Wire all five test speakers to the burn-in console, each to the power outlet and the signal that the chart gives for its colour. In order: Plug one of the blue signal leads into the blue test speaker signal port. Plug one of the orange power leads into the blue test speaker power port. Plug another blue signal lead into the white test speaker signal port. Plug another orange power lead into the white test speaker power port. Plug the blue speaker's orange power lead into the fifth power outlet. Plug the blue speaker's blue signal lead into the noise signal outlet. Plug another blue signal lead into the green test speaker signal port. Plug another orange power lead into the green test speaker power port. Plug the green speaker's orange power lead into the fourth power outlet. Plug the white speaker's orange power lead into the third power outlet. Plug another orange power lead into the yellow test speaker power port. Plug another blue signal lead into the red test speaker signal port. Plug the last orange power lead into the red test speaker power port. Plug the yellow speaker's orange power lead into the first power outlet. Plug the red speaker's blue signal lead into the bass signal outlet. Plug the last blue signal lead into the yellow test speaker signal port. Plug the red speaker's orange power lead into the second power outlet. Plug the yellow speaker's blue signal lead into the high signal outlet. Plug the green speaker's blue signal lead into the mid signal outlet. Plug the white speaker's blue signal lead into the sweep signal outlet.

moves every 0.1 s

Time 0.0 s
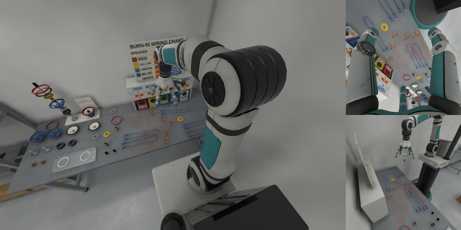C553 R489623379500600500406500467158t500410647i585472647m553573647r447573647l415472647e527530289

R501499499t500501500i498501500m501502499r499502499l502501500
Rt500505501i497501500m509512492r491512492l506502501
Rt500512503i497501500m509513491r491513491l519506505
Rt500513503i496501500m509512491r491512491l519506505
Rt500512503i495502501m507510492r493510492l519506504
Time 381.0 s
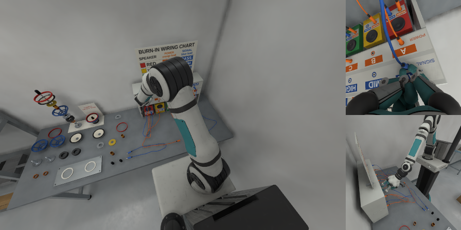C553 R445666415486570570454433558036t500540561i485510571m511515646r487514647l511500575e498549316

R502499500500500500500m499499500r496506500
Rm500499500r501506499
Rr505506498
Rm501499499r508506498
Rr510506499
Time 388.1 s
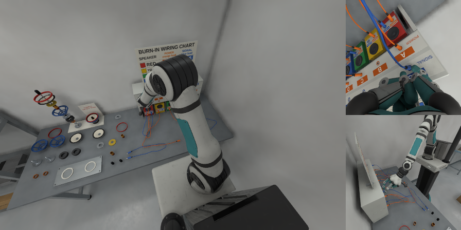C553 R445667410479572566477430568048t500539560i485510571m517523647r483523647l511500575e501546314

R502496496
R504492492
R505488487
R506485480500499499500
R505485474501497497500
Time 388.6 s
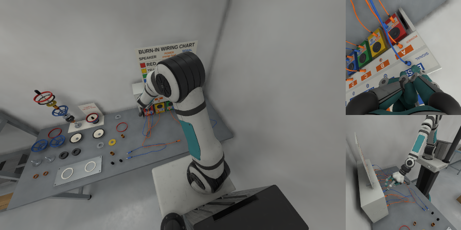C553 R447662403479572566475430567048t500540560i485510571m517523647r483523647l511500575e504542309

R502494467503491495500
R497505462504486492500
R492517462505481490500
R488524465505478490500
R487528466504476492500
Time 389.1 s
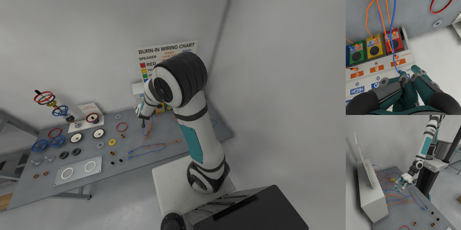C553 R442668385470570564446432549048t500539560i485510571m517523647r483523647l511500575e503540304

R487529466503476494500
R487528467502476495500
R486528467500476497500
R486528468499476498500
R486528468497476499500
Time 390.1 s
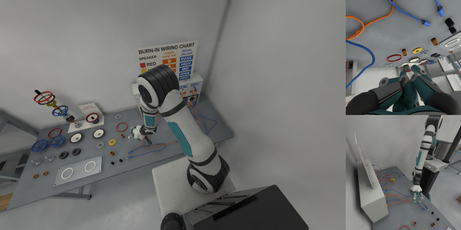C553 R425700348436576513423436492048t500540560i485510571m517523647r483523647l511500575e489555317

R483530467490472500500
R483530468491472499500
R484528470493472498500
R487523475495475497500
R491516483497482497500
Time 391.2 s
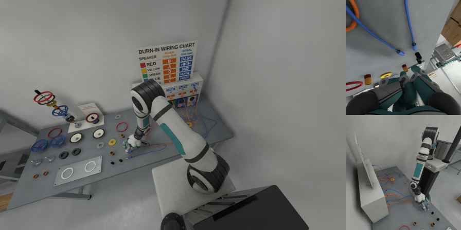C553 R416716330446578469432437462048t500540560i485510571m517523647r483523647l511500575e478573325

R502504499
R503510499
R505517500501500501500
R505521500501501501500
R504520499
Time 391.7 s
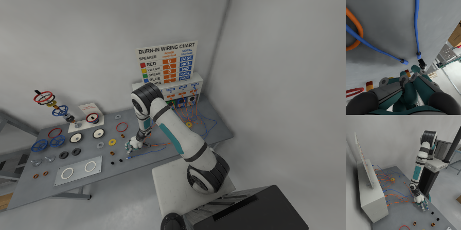C553 R417725330445578469432437462048t500539560i485510571m517523647r483523647l511500575e476578327

R502515499
R502509500
R502505499
hold
hold
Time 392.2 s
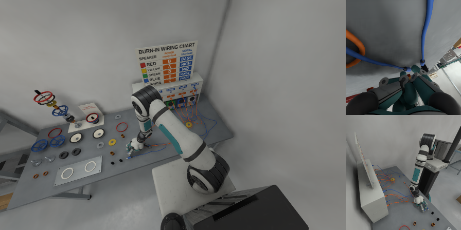C553 R418729330445578470432437462048t500540560i485510571m517523647r483523647l511500575e474582329

R501499500
hold
Rm494493500r505494501
Rm494492499r507492499
Rm491489495r509489496
Rm490486492r510487492
Rm490486491r510486491
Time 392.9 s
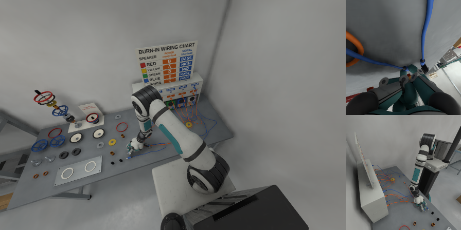C553 R417728330445578470433437462036t500540560i485510571m512515645r488515646l511500575e474582329

Rm490487490r510487490
Rm488488490r512488490
Rr514490490
Rr516492490
Rr517494490
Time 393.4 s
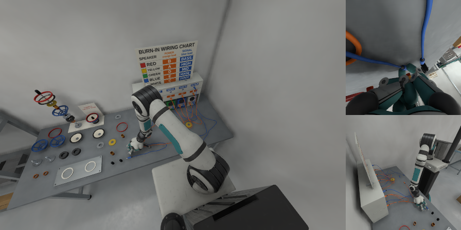C553 R417728330444577470433437462028t500539559i485510571m511509642r490508642l511500575e475582329

hold
Rr516494491
hold
hold
R503500499
R503497499
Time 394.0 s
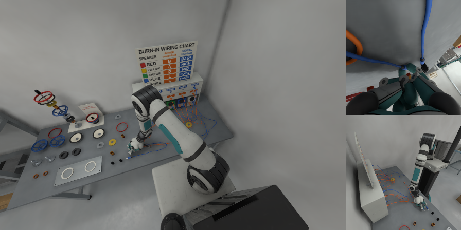C553 R417728330445577470432437462028t500540560i485510571m512507642r491507641l511500575e475582329

R503489499
R504481499500501500500
R510473501499505500500
R519469502498510499500
R530470505498515498500
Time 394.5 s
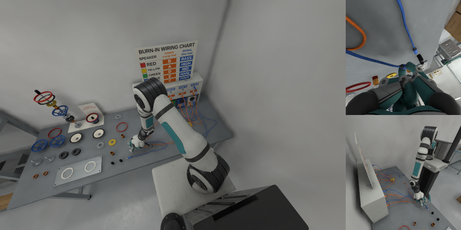C553 R423716331443578474428437470026t500539560i485510571m513504641r492506641l511500575e480572326

R539475508498519498500
R545482512497523497500
R547488515497525497500
R548494517498525496500
R549497519498525496500
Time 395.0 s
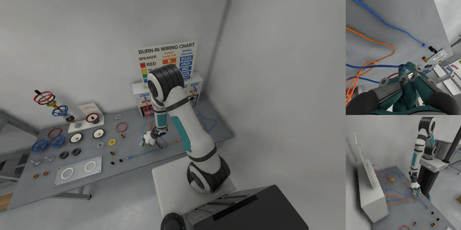C553 R447709340441580496420441507025t500539559i485510571m513503641r492506641l511500575e494559326

R549497520499526495500
R549497520499526495500
R547498520500525495500
R545498522500525495500
R539499527501524496500
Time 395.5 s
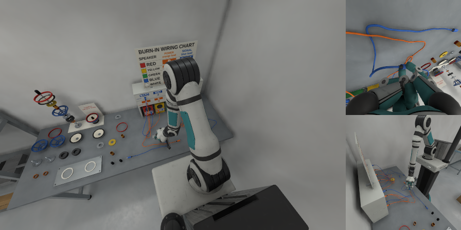C553 R471708352451585521427448544025t500539559i485510571m513503640r492506641l511500574e506554329

R532500533503522497500
R523502541504520497500
R516503547505519497500
R511504550506518498500
R509504551506517499500
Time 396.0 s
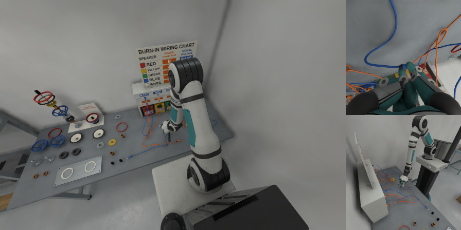C553 R482710376466584542445446563025t500539559i485510571m513503640r492506641l511500574e510556333

R505504551506517499500
R502505552506516500500
R497507551506514500500
R493508550505513501500
R490509545504510501500
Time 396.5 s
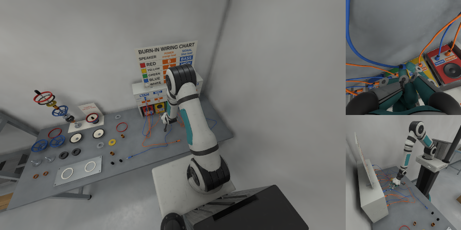C553 R482714403478580556463440571025t500539559i485510571m513503640r492506641l511500574e507565339

R490509540504507501500
R491508531503504501500
R493507523501502500500
R495505515501501500500
R497503509
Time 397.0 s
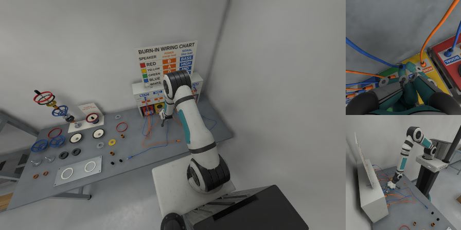C553 R478718416481578560468438571025t500539559i485510571m513503640r492506641l511500574e504574344

hold
hold
hold
R500499501499502502500
R500499502499505504500
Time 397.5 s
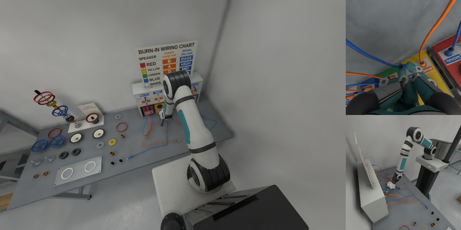C553 R477718417481578560470438572025t500539559i485510571m513503640r492506641l511500574e504575344

R500498504498507506500
R500498504498509507500
R500498504498509508500
R499498504498509508500
R499497505498509507500
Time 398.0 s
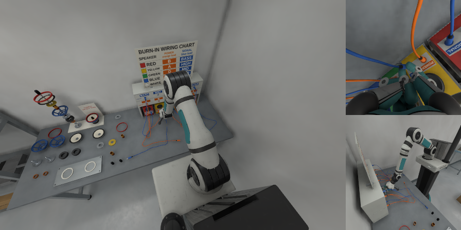C553 R477718420480578560490438578025t500539559i485510571m513503640r492506641l511500574e504575345

R499498505498509507500
R499498505498507506500
R499498505499505504500
R499498505
R499499505
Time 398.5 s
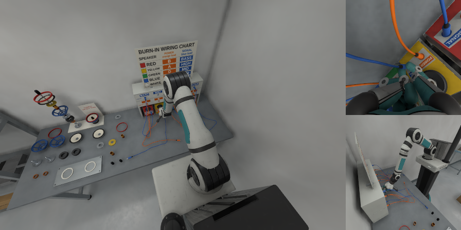C553 R475718423481578560502439579025t500539559i485510571m513503640r492506641l511500574e504576345

R500499505
R500499505
R499498506
R499498506
R499498505
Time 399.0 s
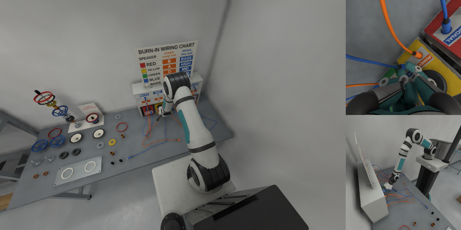C553 R475717425481578560502439579024t500539559i485510571m513501639r492504640l511500574e504577346

hold
hold
hold
R500498502
R499498504
R499498505
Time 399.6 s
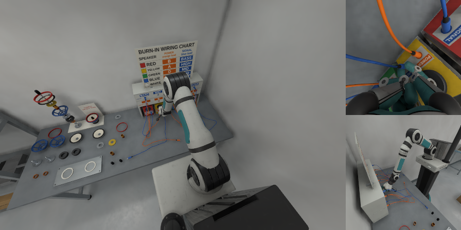C553 R474717426481578560502439580024t500539559i485510571m512499638r491502639l511500574e504577346

R499498505
R500498502501500501500
R500498500503500501500
R501499498508500502500
R501500497511500503500
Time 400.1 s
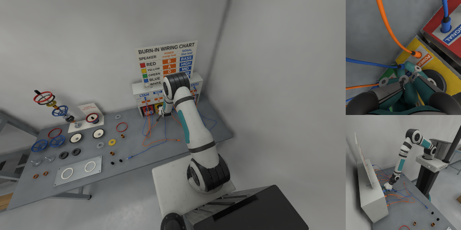C553 R475717426479573565504434575024t500539559i485510571m512499638r491503639l511500574e504578346

R501499498509500502500
hold
hold
hold
Rt500498523m504507500r496507500
hold
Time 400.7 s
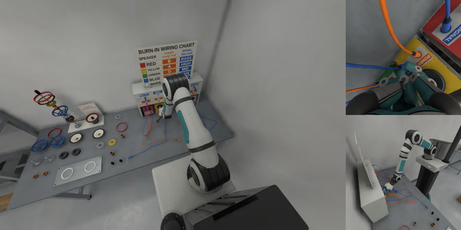C553 R475717426479569569504430571026t500540559i485510571m513501638r491505639l511500574e503579346

Rm503508500r496507500
R501500498m505511503r494509502
Rt500498522m506514507r495507503
Rm507516508r497504503
Rm508516508
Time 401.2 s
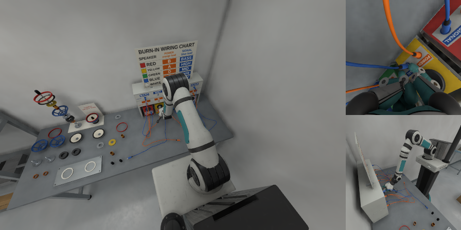C553 R475717425478569569504430571038t500540559i485510571m517510640r484515642l511500574e503579347

Rm509516507
Rt500497523m510516507
Rm510515506
Rm511514506
hold
Rm511513505
R499497504500498498500m510512504
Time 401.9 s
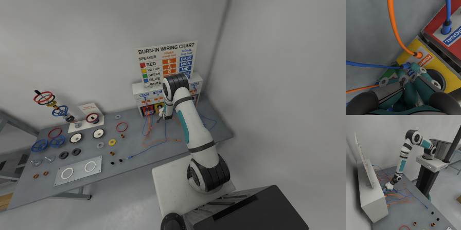C553 R475718425478569569504430571040t500539559i485510571m520513643r484515642l511500574e503580347

R499497503500496495500m509511504
R499496502500494493500m508510503
R499496501500493492500m507509503
R499497501500492492500m504507502
R500497499500492492500m500505501
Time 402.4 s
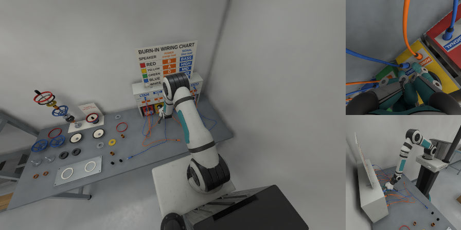C553 R475717424478571567488430570043t500540559i485510570m523515644r484515642l511500574e503578346

R501498496500494493500m496501499
R503499492500497495500m493497498
R504501489m492494498r501500501
R505501488500499500500t500498523m493496501r503500502
R504502488m494499502r505499502
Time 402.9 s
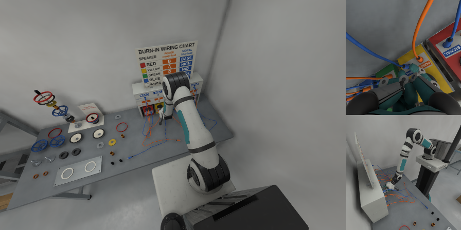C553 R476717420479572566479431569038t500539559i485510571m515513643r485515643l511500574e503577345

R504502489500500500500m496501502r504499502
R503502493m497501502r502500502
R502502496r501500502
R502502498t500497523
hold
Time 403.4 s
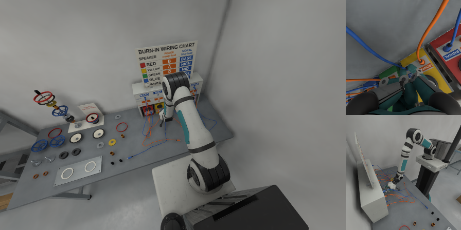C553 R477719417479572566478431569035t500539559i485510571m511515646r489515647l511500574e503577345

hold
Rt500498523
hold
R501500501
R500501503500499500500
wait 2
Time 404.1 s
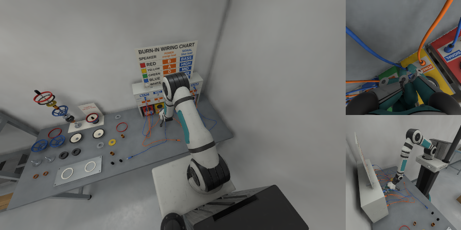C553 R477719418479572566478431569035t500540560i485510570m511514646r489514647l511500574e503578346

Rm499501500r501501500
Rm499502501r502502500
Rm498503501r502503500
Rr502504500
Rm491491496r509491496
